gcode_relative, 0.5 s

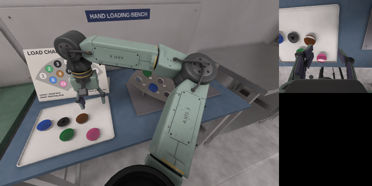R 567 208 983, 3 6 -100, 27 -96 -5, 74. Base. Head 0 42. Camera 239 0 1336, 74 0 -67, 0 -100 0

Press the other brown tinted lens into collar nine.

G91 G1 X-8.6 Y75.4 Z-43.6 A-3.7 B1.2 C1.8 S74.2
